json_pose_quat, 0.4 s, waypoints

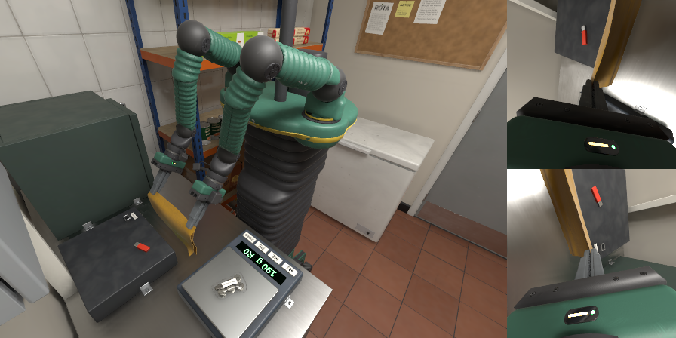R 526 -186 162, 64 -1 -77, 77 -1 64, 3. L 527 47 161, 64 -1 -77, -77 1 -64, 3. Base. Camera 779 517 742, -62 -53 -58, -67 74 4
{"right": {"position": [0.526, -0.186, 0.162], "rotation": [0.243, 0.668, 0.661, 0.238], "gripper": 0.003}, "left": {"position": [0.527, 0.047, 0.161], "rotation": [0.240, -0.662, 0.667, -0.243], "gripper": 0.003}, "base": [0.000, 0.000, 0.000]}

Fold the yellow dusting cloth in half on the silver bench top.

{"right": {"position": [0.525, -0.186, 0.162], "gripper": 0.005}, "left": {"gripper": 0.006}}
